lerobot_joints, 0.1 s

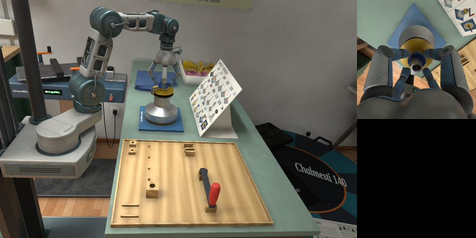R joints -60 26 12 90 -1 78 127, 457 354 1054, 0 0 -100, -4 -100 0, 56, tips 0 -37 157, 37 0 157, 0 37 157, -37 0 157. Torso joints 578. Base. Camera 374 -851 1550, 13 86 -50, 99 -9 10
{"j1.pos": -60.0, "j2.pos": 26.4, "j3.pos": 12.0, "j4.pos": 89.8, "j5.pos": -0.8, "j6.pos": 78.2, "j7.pos": 126.7, "grip.pos": 35, "thumb_x.pos": 0.0, "thumb_y.pos": -37.0, "thumb_z.pos": 157.1, "index_x.pos": 37.4, "index_y.pos": 0.0, "index_z.pos": 157.4, "middle_x.pos": 0.0, "middle_y.pos": 37.5, "middle_z.pos": 157.5, "ring_x.pos": -37.3, "ring_y.pos": 0.0, "ring_z.pos": 157.3, "t1.pos": 577.8, "forward.pos": 0.0, "left.pos": 0.0, "turn_left.pos": 0.0}

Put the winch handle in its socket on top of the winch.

{"j1.pos": -58.5, "j2.pos": 25.2, "j3.pos": 11.0, "j4.pos": 83.7, "j5.pos": -1.6, "j6.pos": 85.3, "j7.pos": 126.8, "grip.pos": 29, "thumb_x.pos": 0.0, "thumb_y.pos": -33.0, "thumb_z.pos": 157.2, "index_x.pos": 32.4, "index_y.pos": 0.0, "index_z.pos": 157.4, "middle_x.pos": 0.0, "middle_y.pos": 32.5, "middle_z.pos": 157.5, "ring_x.pos": -32.2, "ring_y.pos": 0.0, "ring_z.pos": 157.3, "t1.pos": 577.9, "forward.pos": 0.2, "left.pos": 0.0, "turn_left.pos": 0.0}
